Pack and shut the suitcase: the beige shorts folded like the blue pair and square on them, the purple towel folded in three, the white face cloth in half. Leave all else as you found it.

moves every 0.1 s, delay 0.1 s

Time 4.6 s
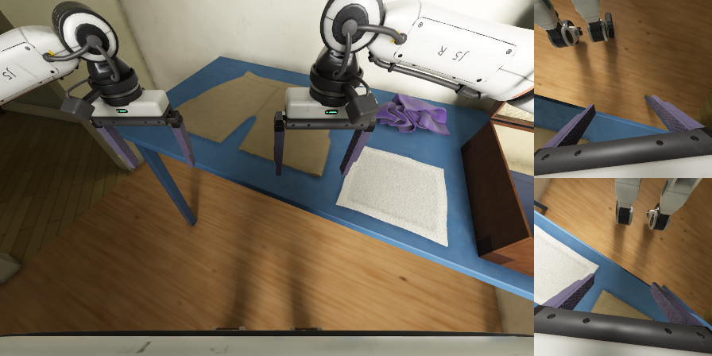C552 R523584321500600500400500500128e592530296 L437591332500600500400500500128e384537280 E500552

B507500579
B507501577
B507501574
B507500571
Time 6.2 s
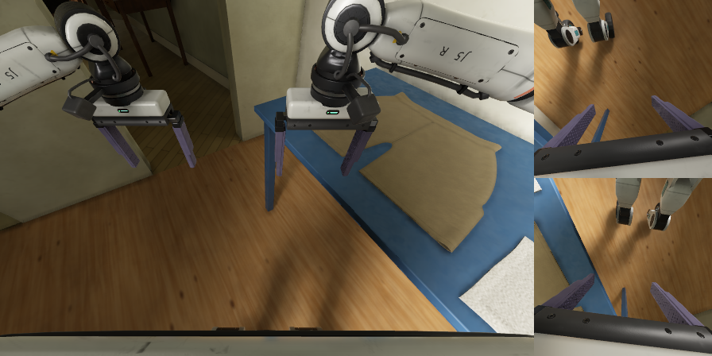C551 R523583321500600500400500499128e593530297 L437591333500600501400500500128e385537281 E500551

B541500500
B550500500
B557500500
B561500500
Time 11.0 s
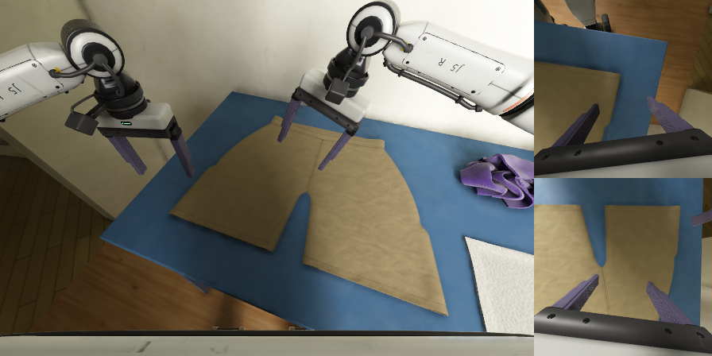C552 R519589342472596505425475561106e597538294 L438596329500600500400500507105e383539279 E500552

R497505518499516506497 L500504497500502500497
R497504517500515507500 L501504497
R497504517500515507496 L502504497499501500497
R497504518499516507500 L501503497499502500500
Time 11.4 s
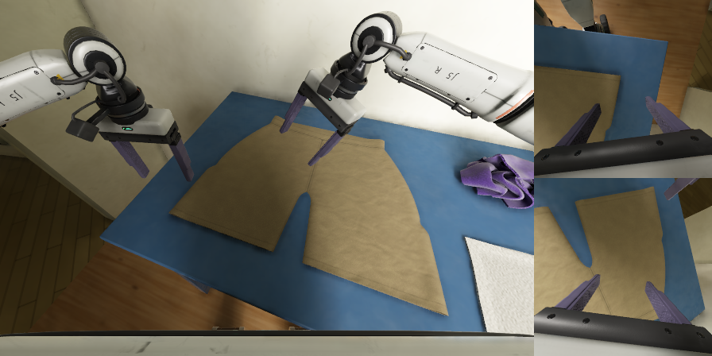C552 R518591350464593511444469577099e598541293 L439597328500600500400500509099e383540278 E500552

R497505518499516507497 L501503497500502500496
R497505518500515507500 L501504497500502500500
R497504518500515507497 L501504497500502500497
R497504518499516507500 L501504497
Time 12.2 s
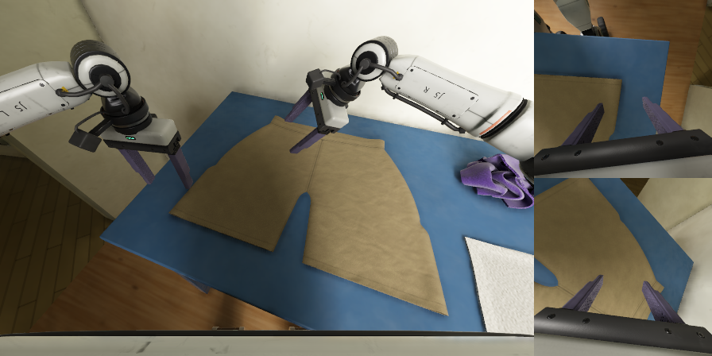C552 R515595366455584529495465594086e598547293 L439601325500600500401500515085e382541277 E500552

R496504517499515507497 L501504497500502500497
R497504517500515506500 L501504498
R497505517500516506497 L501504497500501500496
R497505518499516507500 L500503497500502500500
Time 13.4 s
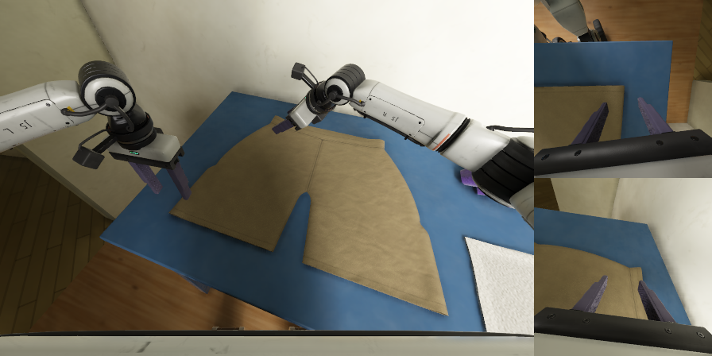C552 R511601389462573557567480571066e587555296 L441606321500600500403500523065e381543276 E500552

R497505517500516507497 L501503497500502500496
R497505517499515507500 L501503497
R498504518499515507497 L501504497500501500497
R497504518500516506500 L501504497500502500500
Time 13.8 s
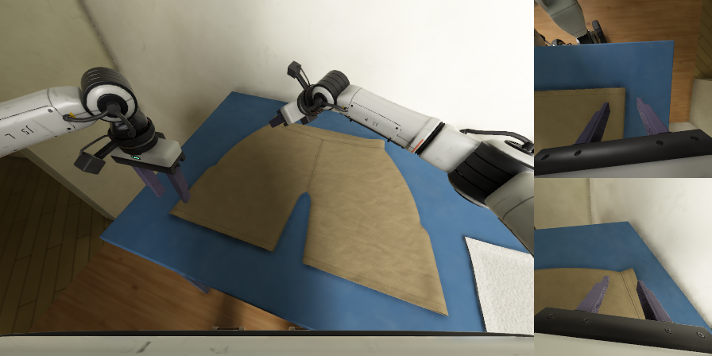C552 R510603397469570564584489553060e580557297 L441607320500600500403500525058e381544275 E500552

R497504517500516506497 L501503497500502500497
R497504516499515506500 L501503497
R498504515499513506500 L501503497499501500500
R498502511500510504500 L501503498
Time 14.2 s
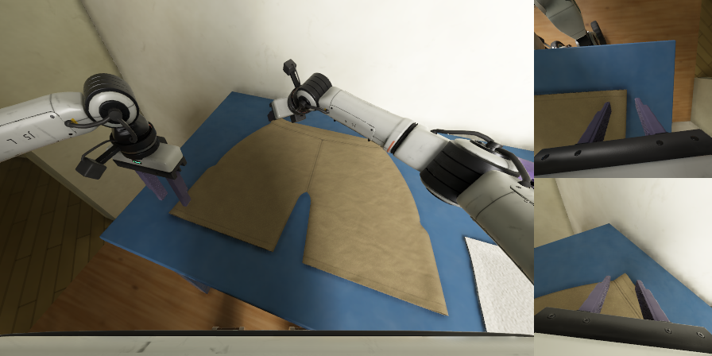C552 R508605405477569569594498533057e570558299 L441609318500600500404500527055e380544275 E500552

R499502507500507503500 L501502498500501499500
hold
hold
R500500500
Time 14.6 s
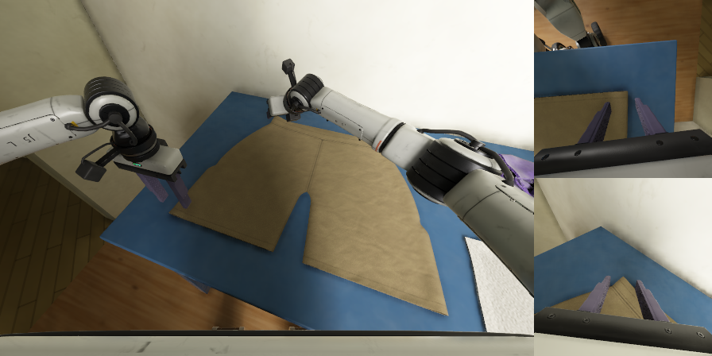C552 R508606406480568570596501527057e567558299 L442609318500600500404500528055e380544274 E500552

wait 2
R500504501 L500503500
R500509502 L500507499
R499513502 L500510498500500501500
R499513503501500499500 L501511497
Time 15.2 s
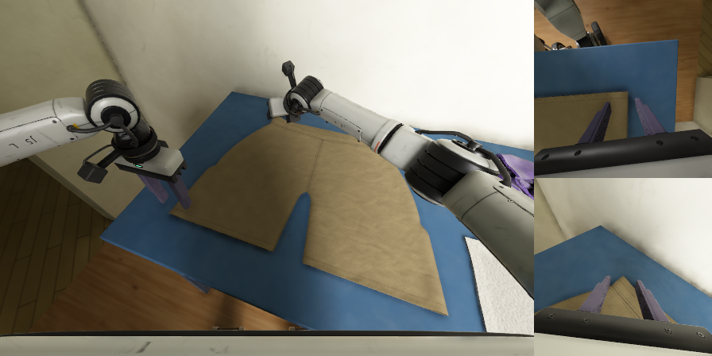C552 R508608407480568570596500527057e566559299 L442611317500600500404500528055e380545274 E500552

R500511502 L501510498
R500507502 L501507499
R500503501
hold
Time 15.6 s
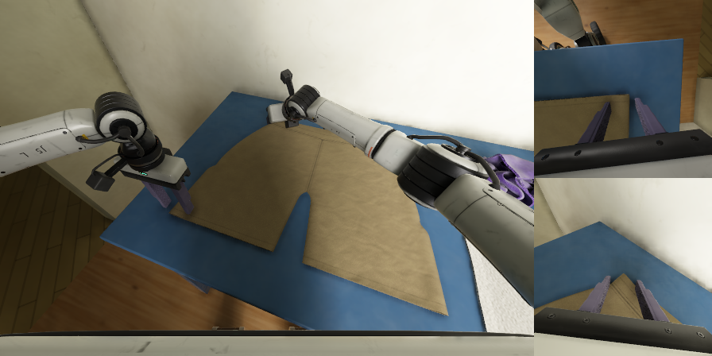C552 R508613408480568571596499527057e564560299 L442615317500600500404500528055e380547274 E500552

R500500500500500500497
R500500500500500500509
hold
hold
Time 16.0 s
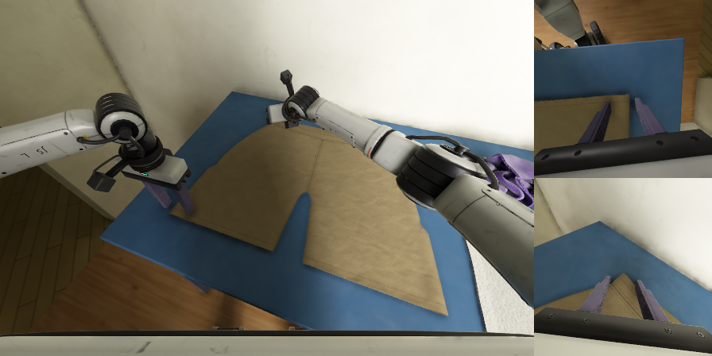C552 R508613408480568571596499527054e564560299 L442615317500600500404500528055e380547274 E500552

hold
hold
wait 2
R500501500 L500501500
R500503500 L500503500
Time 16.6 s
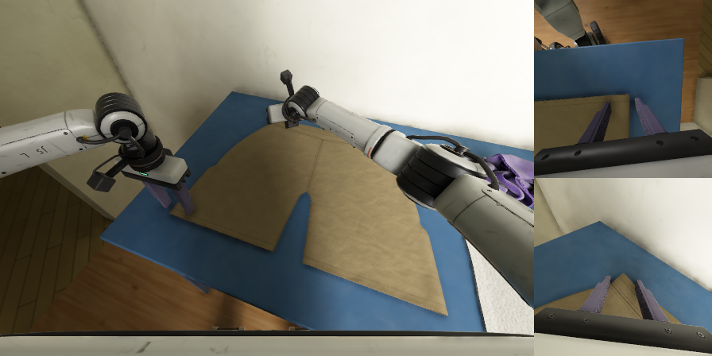C552 R508613408480568571596499527056e564561299 L442615317500600500404500528055e380547274 E500552

R500504500 L500505499
R500504500 L500505499
R500504500 L500504500
R500504500 L500505500
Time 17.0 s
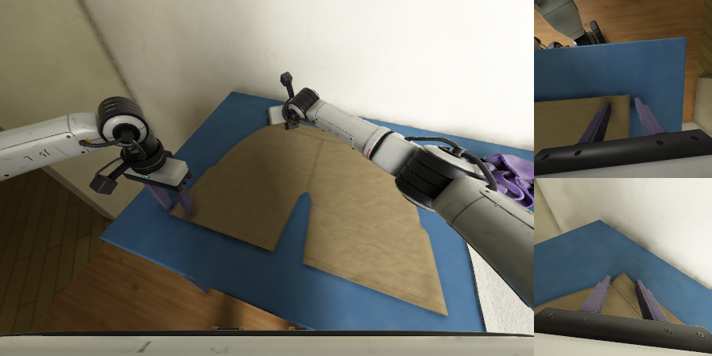C552 R508614408480568571596499527056e564561299 L442616317500600500404500528055e380547274 E500552

R500505500 L500506500
R500506500
R500507499 L499505499
hold
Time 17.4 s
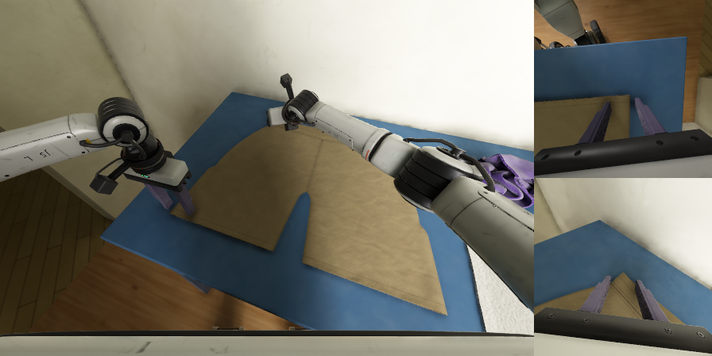C551 R508615408480567572596499527056e564562299 L442617317500600500404500528055e380547274 E500552

hold
L500504500
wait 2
R500507500498500500492 L500504500500500501492
hold
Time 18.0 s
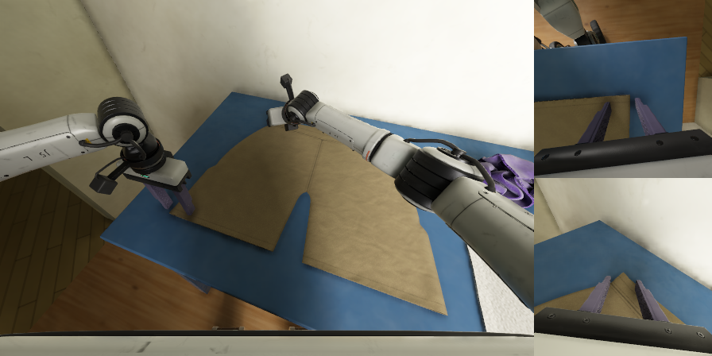C551 R508614409480567572596499527056e564562299 L442617317500600500404500528055e380548274 E500552

R500507499499500500490 L501505499500500501485
hold
R500507500498500500490 L501504499499500500480
R501507500498500500490 L499504500499500501500
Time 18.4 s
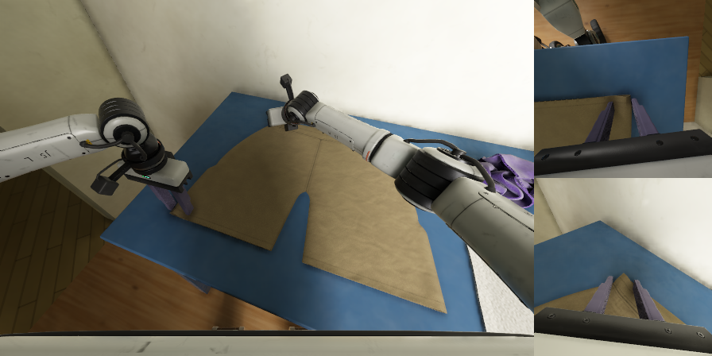C551 R508614408480567572596500527044e563562299 L443617317501600500404501528034e380548275 E500552

R501507500499500500490 L500505500500500501491
R501507500499500500490
R501507500498500500490 L499505499499500501494
R501507500498501500491 L500505499
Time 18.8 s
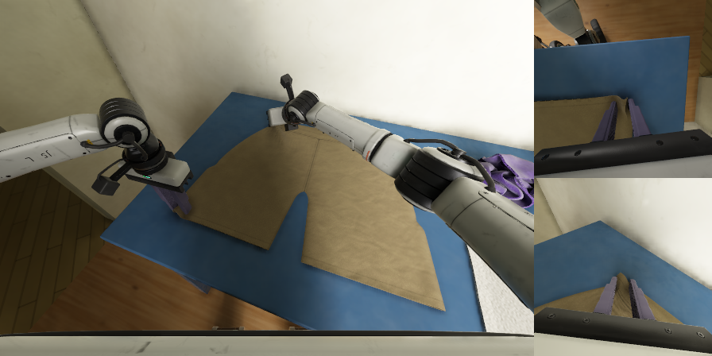C551 R508614409480567572596500528026e564562299 L444617317501600501404500528021e381548275 E500552

R501507500499501499490 L500505499499500501492
R501507499499500499493
R501507500498500500491 L499505499500500501494
L500505499
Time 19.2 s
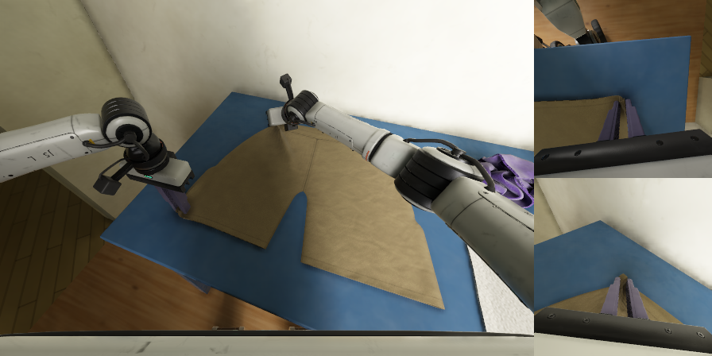C551 R507614408480567571596500528008e563562299 L444617317500600501404500528009e381548275 E500552

L500505498499500501495
L500505498499501501495
hold
hold
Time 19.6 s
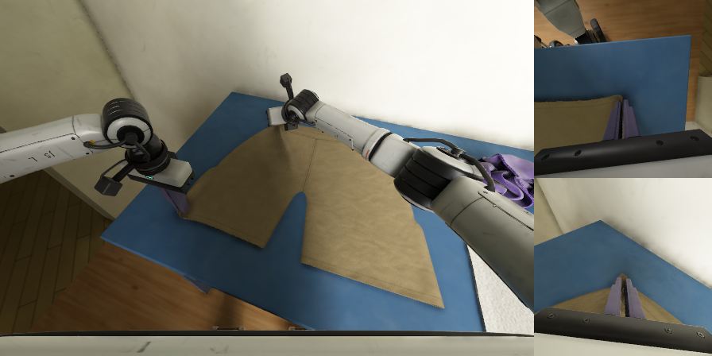C551 R507614408480567571596500528008e563561299 L444617317500600501404500528004e381548275 E500552

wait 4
R505503499 L504499496498500500500
R508499498 L510492494
R512493497 L516483493499500500500
R515487497 L520476492499500499500
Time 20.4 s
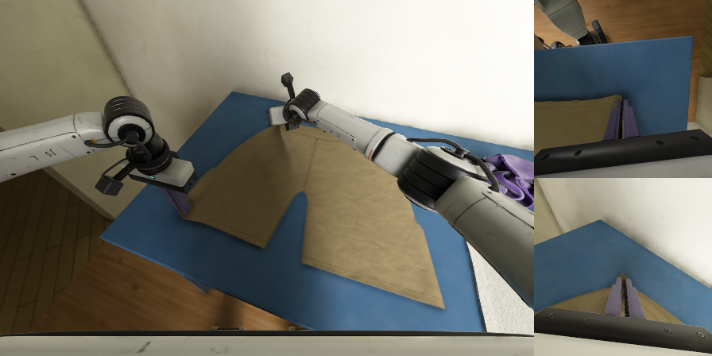C552 R509614407480568571596500528007e567561298 L447614315500600500404500528004e383547277 E500552

R515484497500500500495 L521474492499500499500
R514484497 L521475492499500498500
R514485496 L521476493
R513485496 L522476492498500499500
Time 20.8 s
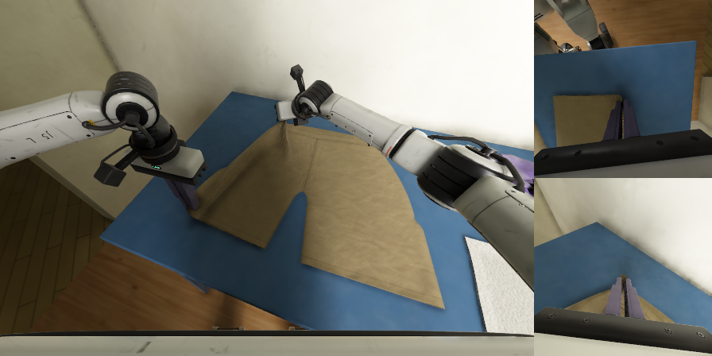C552 R515607405480568571596500528007e575559298 L457603312502600499404503528004e388543282 E500552

R513485496 L523475492498500499500
R514485496 L522476492499500498500
R514486496 L522477492
R513486496 L522477492499500498500
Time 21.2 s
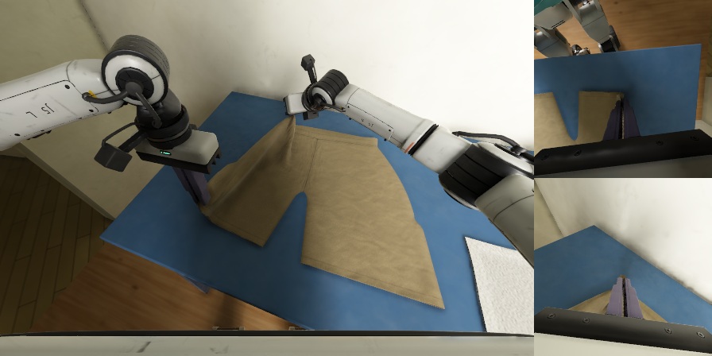C552 R521600403480568571596500528004e582557297 L467592308504600498404505528004e395539288 E500552

R513487496 L523477492
R513487496e507498499 L523477492499500499500e517480511
R514487495e514495496 L524477492499500498500e516474509
R515487495 L524478491499500498500e517478508
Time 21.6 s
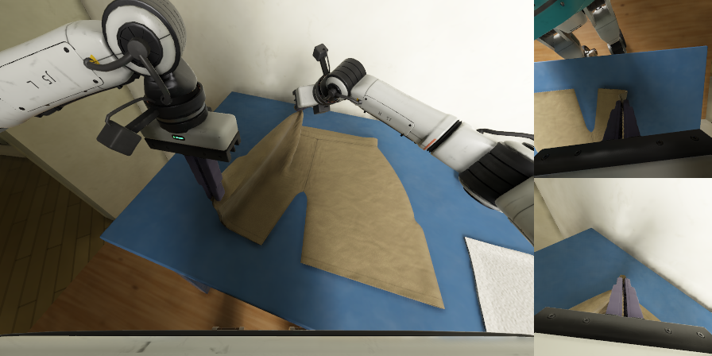C552 R527595401480568570596500528004e588556295 L477582305506600497404507528004e402532293 E500552

R515488495 L524479491499500498500
R514487495 L525479491499500498500
R514488495 L525479491499500498500
R515488495 L526480491499500498500
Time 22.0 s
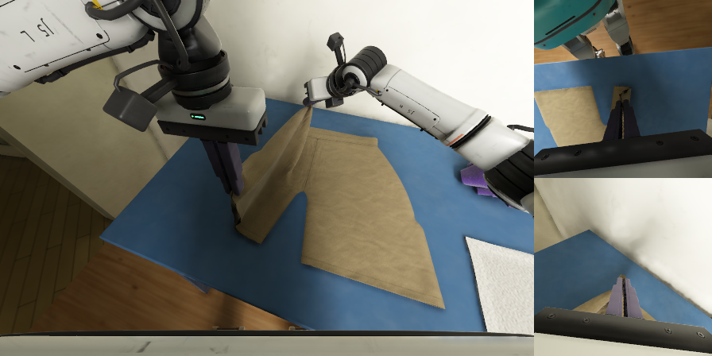C552 R533588399480568571596500527004e594553293 L488571301509600496404510528004e411524297 E500552

R515489495 L526481491499500498500
R515489495 L527482490499500498500
R517491495 L528485490499500498500
R518493494 L530488489498500497500
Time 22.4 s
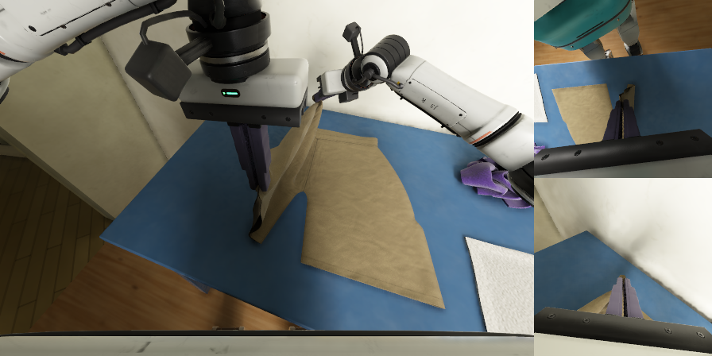C552 R540584397480568571596500528004e600551290 L500563297511599494405513527004e423519300 E500552

R518496494 L532493488498500495500
R518499494 L532498489498500494500
R518503494 L529505490498500493500
R515506495 L526511491498500493500
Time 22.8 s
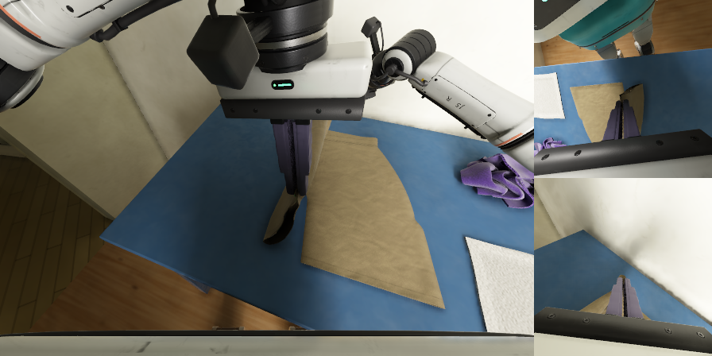C552 R548582394480568571596500528004e606551286 L514561292518598492406520527004e431520301 E500552

R510506497 L518511493498500495500
R506504498 L510508496498500497500
R503502499 L504504498499500498500
hold
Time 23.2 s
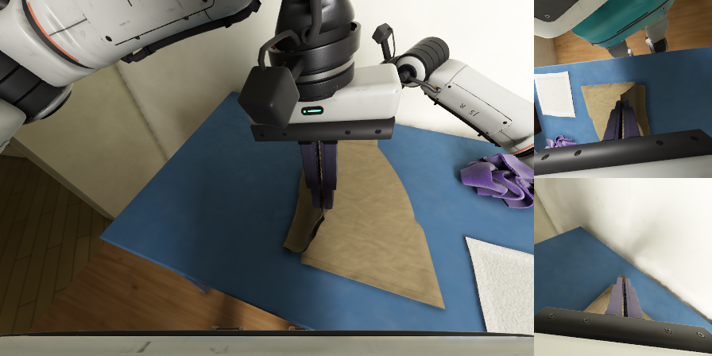C552 R553584392480568570596500528004e608552284 L521565289525596489407527526004e433523302 E500552

hold
hold
hold
hold
